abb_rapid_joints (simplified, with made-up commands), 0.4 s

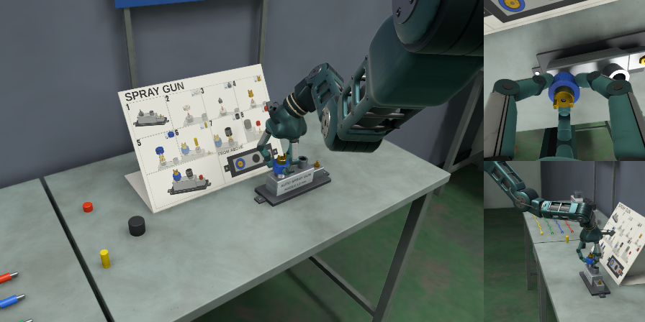R joints 51 38 53 41 -86 95, 459 -351 942, 3 1 -100, -84 -54 -3, 35, tips 0 -25 152, 22 12 152, -24 14 152. Torso joints 814. Base. Camera 0 394 1498, 52 -66 -54, -77 -64 4
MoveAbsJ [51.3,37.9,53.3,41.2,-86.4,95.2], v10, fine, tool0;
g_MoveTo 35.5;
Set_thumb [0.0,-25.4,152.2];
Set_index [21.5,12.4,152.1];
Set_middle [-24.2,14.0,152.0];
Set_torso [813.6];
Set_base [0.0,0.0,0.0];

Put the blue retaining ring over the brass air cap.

MoveAbsJ [51.3,38.4,52.2,41.3,-86.7,93.8], v20, fine, tool0;
g_MoveTo 38.4;
Set_thumb [0.0,-26.5,152.3];
Set_index [22.9,13.7,152.2];
Set_middle [-25.5,15.2,152.0];
